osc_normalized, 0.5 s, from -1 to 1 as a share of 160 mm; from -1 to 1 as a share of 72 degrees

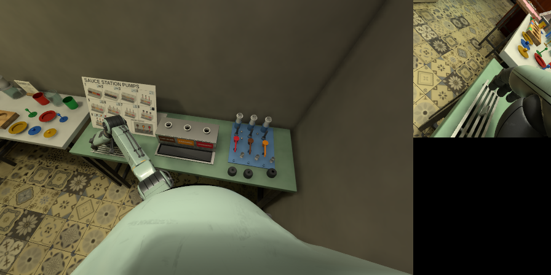R 626 422 55, 11 -4 -99, 22 98 -2, 115, tips 20 -34 135, 27 144 137, 5 145 137, -16 144 134. Base. Head -8 56. Camera 101 -10 845, 55 -8 -83, -14 -99 0

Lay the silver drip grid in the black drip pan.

[-0.003, 0.002, -0.128, 0.000, 0.000, 0.000, -1.00, 0.001, 0.039, 0.022, 0.000, -0.038, 0.029, 0.001, -0.043, 0.029, 0.000, -0.034, 0.024, 0.000, 0.000, 0.000, 0.000, 0.000]
